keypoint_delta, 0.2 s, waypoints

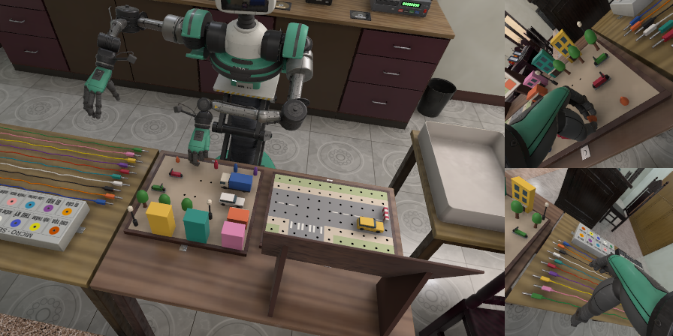R -490 767 994, 0 100 -1, -37 -1 -93, 96, tips 15 -12 123, 21 106 124, 4 106 125, -13 107 122, -28 104 102. L -169 947 910, 0 100 0, 18 0 98, 9, tips 15 -33 124, 24 -57 125, 6 -57 126, -10 -42 58, -22 -41 53. Base. Camera 1790, 4 73 68, 100 -5 0

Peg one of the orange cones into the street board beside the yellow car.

R500500500t500500500i500500500r500500500l500500500 L500493500498501491501501509t500492498i499503499m500505498r500500500l500500500
